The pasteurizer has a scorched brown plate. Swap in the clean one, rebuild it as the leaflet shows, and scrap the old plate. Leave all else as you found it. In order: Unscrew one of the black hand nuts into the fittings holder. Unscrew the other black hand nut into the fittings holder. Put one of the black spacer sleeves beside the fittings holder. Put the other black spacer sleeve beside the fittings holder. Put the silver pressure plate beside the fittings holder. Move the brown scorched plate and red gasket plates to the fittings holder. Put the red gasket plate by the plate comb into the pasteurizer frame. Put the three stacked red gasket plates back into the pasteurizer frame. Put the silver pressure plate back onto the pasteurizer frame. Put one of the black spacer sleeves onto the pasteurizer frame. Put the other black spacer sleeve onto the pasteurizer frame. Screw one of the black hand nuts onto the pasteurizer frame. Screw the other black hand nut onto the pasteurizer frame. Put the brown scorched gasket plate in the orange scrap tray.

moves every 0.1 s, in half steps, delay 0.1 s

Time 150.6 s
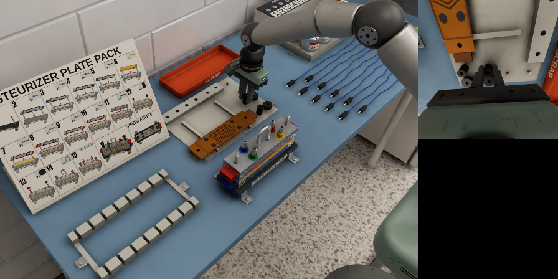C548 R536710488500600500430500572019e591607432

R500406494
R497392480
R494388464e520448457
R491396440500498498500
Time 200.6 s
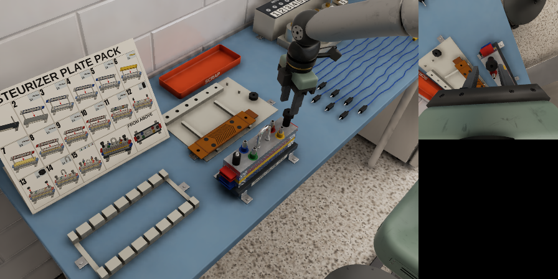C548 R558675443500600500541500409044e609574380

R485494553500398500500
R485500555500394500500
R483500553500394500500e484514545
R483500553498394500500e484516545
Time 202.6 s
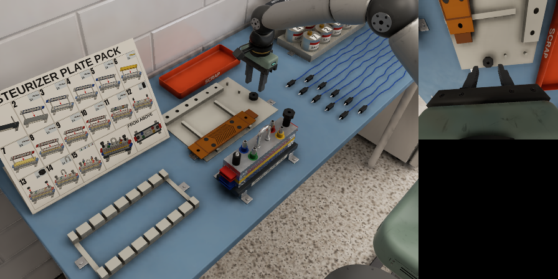C548 R543703494501600499432501573044e598603436

R500508500
hold
hold
hold
R500512500
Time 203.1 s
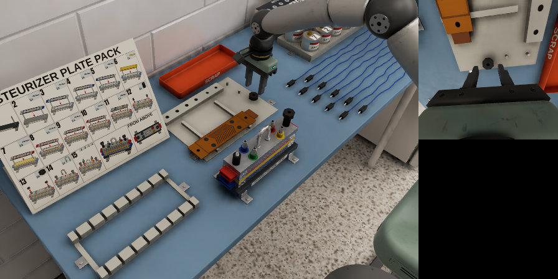C548 R543706495500600500432500573044e597604436

R500526500502500502500
R500534500
R500532498500500500500
R500528500
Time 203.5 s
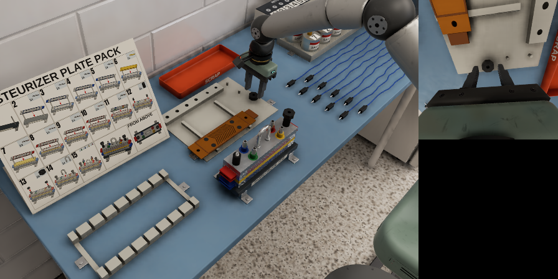C548 R543710495500600501432499573044e596606437

R500520500
hold
hold
R500500500500500500460
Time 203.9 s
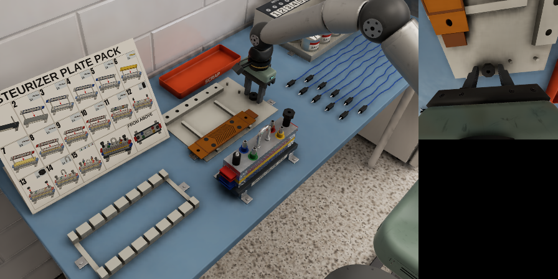C548 R543715494500600500432500573044e595608438

R500500500500500500460
R500500500500500500467
hold
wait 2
R500480500
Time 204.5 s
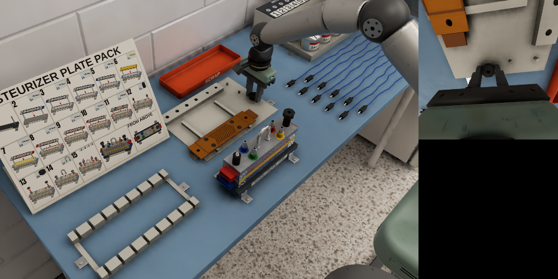C548 R543715494500600500432500573029e595608438

R500454500
R500424498
R498400492
R495384476500498500500
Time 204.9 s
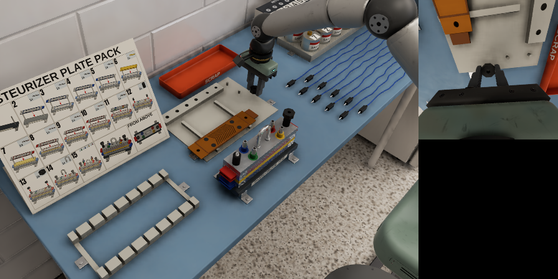C548 R543705494500600501432499573029e598603436

R492382458500494500500e519442453
R486398433500492498500
R481418407500490498500
R478444391500486500500
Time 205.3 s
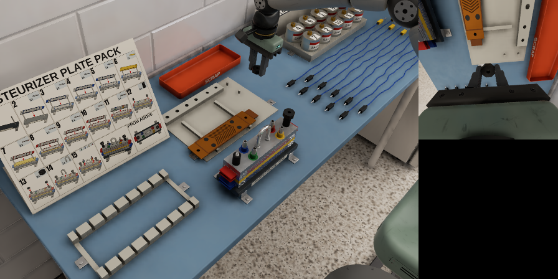C548 R541680485500600501429499571029e602590426

R476466381498486500500
R473484375498486498500
R471496373500484500500
R473500373500484500500
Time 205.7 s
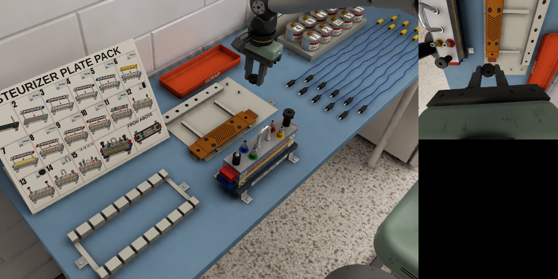C548 R535671459500600501422500563029e606581412

R475500373500486500500
R473500373498486500500
R473498373498484500500
R473500379500484500500
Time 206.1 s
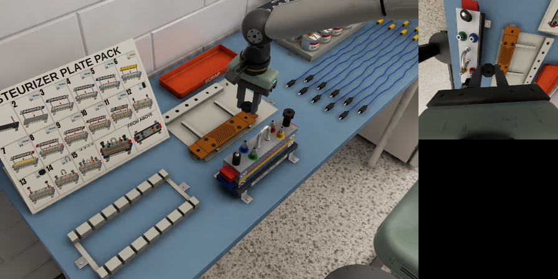C548 R529671430500600501415499553029e607577401

R476504389500488500500
R484516421498492500500
R492528458500494500500e485508481
R497530484
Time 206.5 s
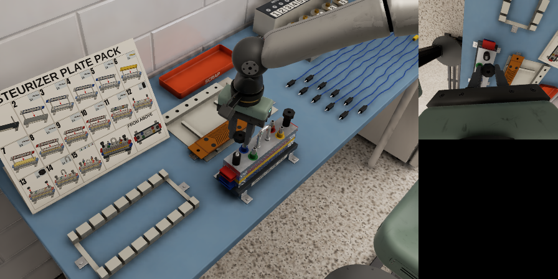C548 R523673407500600500411499545029e605577394

R500526494
R500514500
hold
hold
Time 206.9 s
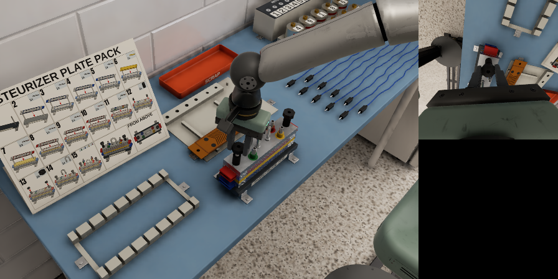C548 R523678405500600501410499544029e603578393

R500500502
hold
hold
R498504500498500500500
R498510500
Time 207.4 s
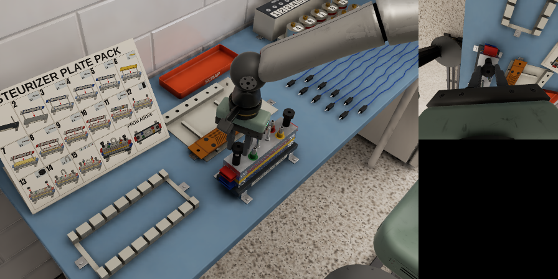C548 R523678405500600501410499544029e603578393

R500514500
R500512500500500498500
R500506500
hold
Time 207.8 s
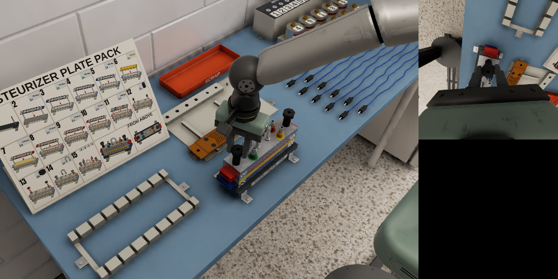C548 R523681405500600500410500544029e602579393

R500502500500500500500
hold
R500502500500508500500
R500502500500546500500
R500502500500586500500
R500502500500604500500
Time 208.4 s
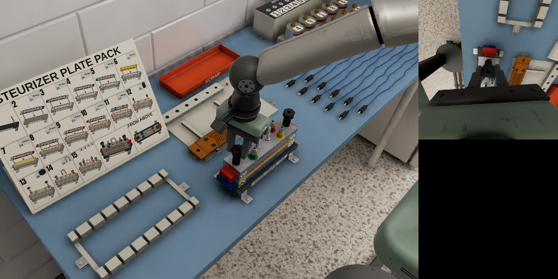C548 R523681405500600500423500564029e602579392

R500502500500608500500
R500504500500608500500
R500504500500608500500
R500504500500606500500e494504468
